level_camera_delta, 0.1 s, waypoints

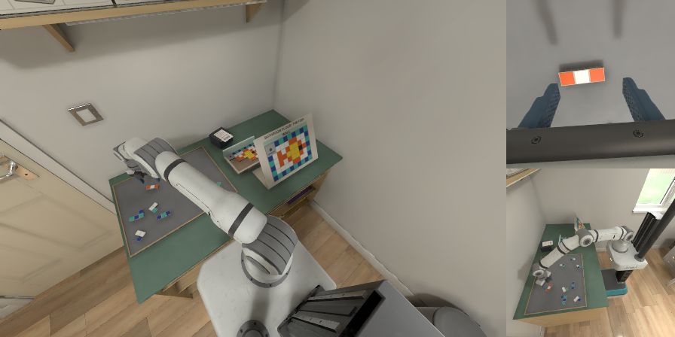R -560 756 527, 1 100 0, 99 -1 14, 73. Base. Head -36 51. Camera 827, 0 78 63, 100 0 0

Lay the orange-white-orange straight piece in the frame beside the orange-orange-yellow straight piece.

R488521495500497501500 B500500500 E502499
